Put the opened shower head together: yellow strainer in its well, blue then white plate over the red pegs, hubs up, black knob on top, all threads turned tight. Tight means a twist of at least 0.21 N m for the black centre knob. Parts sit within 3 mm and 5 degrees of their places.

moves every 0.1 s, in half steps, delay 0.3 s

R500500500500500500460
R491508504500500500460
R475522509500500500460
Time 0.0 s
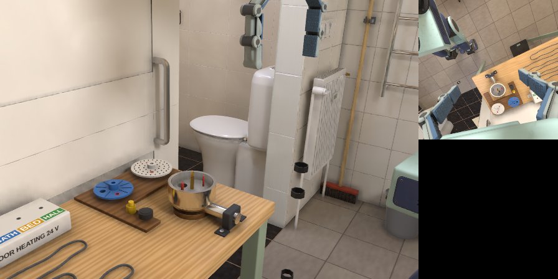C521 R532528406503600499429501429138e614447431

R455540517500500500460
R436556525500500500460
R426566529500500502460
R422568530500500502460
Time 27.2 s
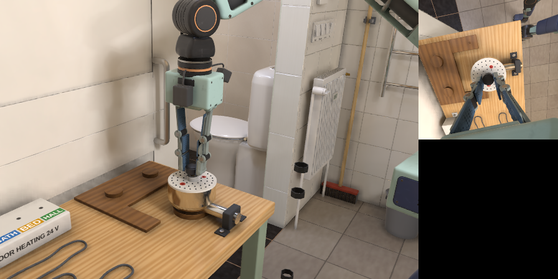C521 R497583438499600499582500442027e570482475

R499500506502612500500
R499500506500614500500e503478467
R499500506500612500500
R499498506500614500500
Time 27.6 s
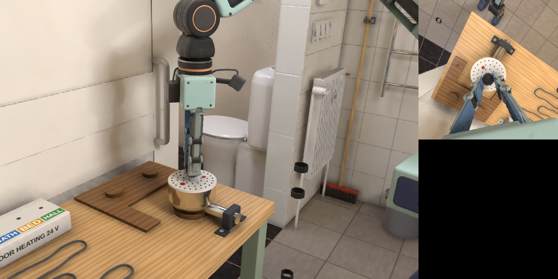C521 R497584438499600499512499401027e571477468

R499498506500614500500e501482467
R499498506502614502500
R499498506502614502500
R497496507500614502500e502488469
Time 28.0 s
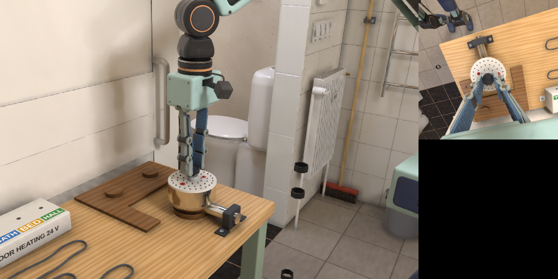C521 R497584438499600499435499424027e571472460

R498496509500614502500
R498496509500606502500
R498496509502568502500
hold
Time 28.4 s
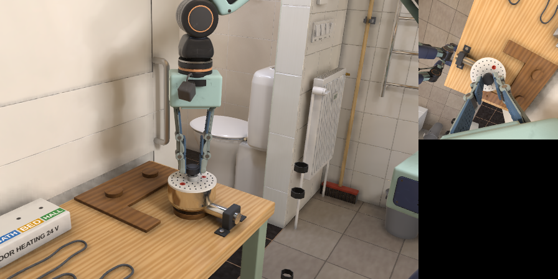C521 R497584438499600499400499499027e571469453

hold
hold
R498496509502502502510
hold
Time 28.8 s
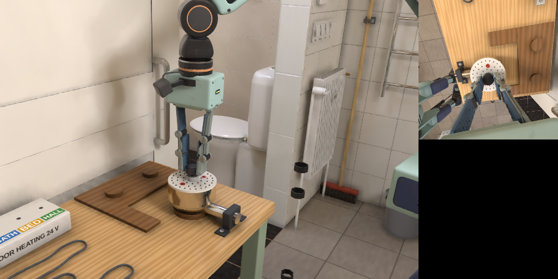C521 R497584438499600499412500547027e571468449

hold
hold
R500500498500474500500
R500500498500430498500
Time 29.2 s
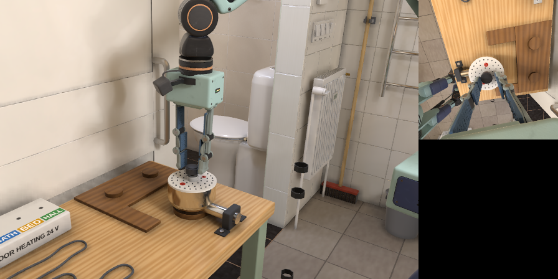C521 R497584439499600499412499548037e571467449

R500502500502400498500e499512535
R500502500502390500500
R502502500500388500500
R502500498500388498500
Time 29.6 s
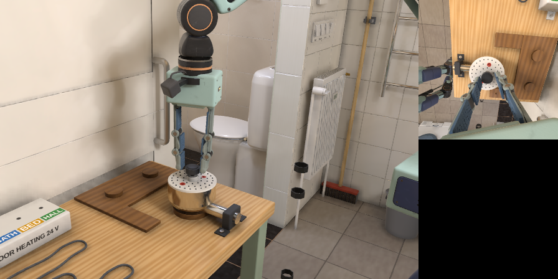C521 R497584439499600499401499515037e571468450

R500500500500390498500
R498502500500388500500e500520541
R500502500500388500500
R502502500500390500500
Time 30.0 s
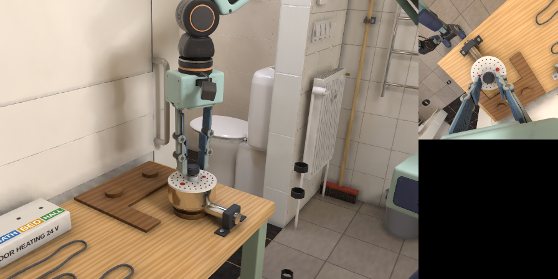C521 R497584439499600500422499437037e571471458

R502502498500388500500
R500502498502388500500e495526538
R500502498502388498500
R500500500500390498500
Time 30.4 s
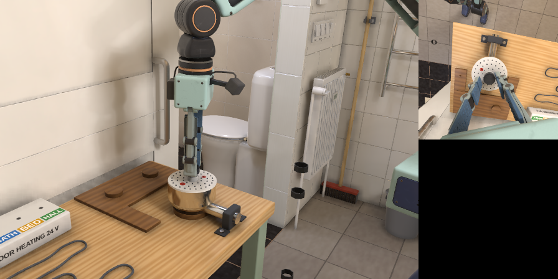C521 R497584439499600499495499400037e571475466

R500500500500390500500
R500500500500388500500e499532533
R502502498500388500500
R500502500500390500500
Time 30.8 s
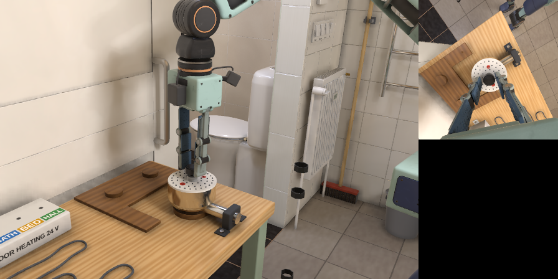C521 R497584439499600499571500429037e570480473

R502502498502390500500e493534528
R500502498502388500500
R500502500500388498500
R500500500500388498500
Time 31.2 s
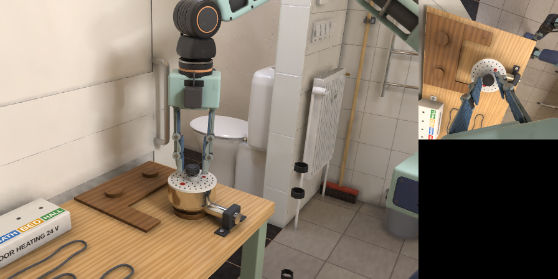C521 R497584439499600500600501505037e570487480

R500500500500414500500e497528517
R500500500500456500500
hold
hold
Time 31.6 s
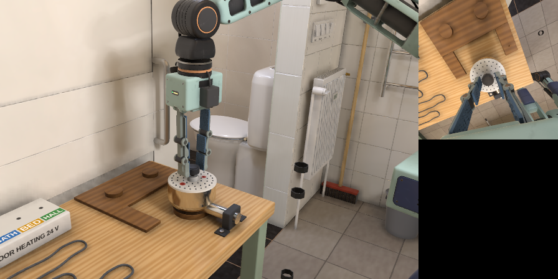C521 R497584439499600500564501577037e569494485

R500502498500502500463
hold
hold
hold
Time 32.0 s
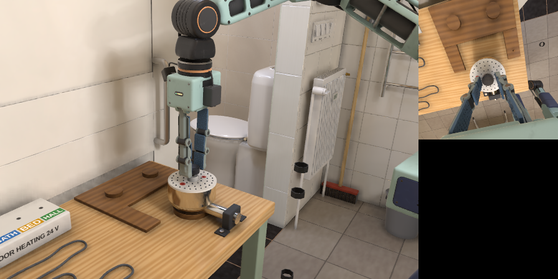C521 R497584439499600500556501583037e569496486

hold
hold
R500500502500524500500
R500500502500568500500
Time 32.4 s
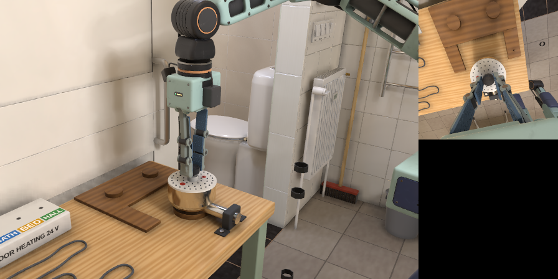C521 R497584439499600500556501583028e569496486

R500498502500602500500e505470483
R500498502500612500500
R500498502500612500500
R500498502502612500500e505468474
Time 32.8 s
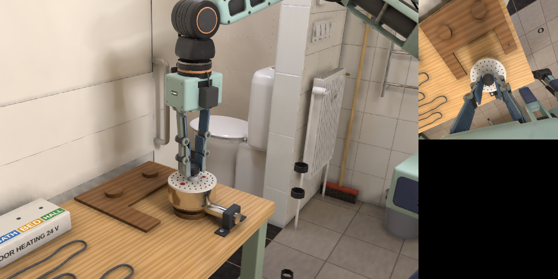C521 R497584439499600499580501560027e569494484

R501498504502612500500
R501496504502612500500
R501496504502612500500e504468471
R499496504500612502500
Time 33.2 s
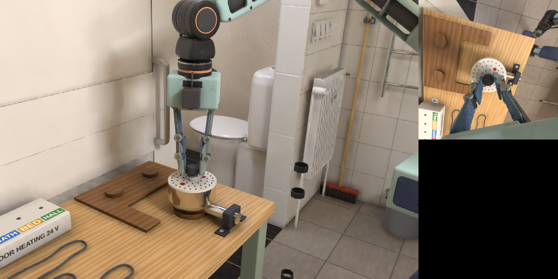C521 R497584439499600499598500480027e570487480

R499496504500612502500
R499494504502614500500e503474465
R499494506502612500500
R499494506500612500500
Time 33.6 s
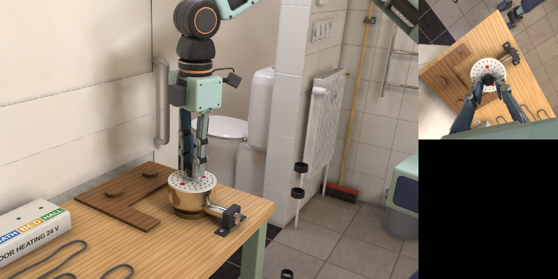C521 R497584438499600499551500414027e570480473

R499494506500612502500
R499492506502612502500e503476465
R499492506502612502500
R497492507500614502500
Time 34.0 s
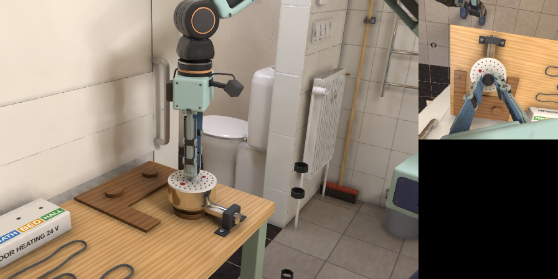C521 R497585438500600499470499405027e571475466

R499492506500614502500
R499490506500612502500
R499490506500610502500e504486469
R497490507500612502500e502488469
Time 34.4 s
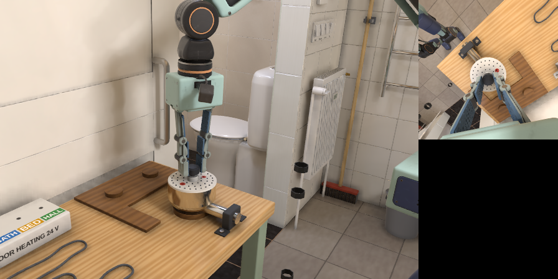C521 R497585438499600499409499459027e571471458

R497490507502588502500e503490475
R497490507502542502500e503494487
Re503496495
hold
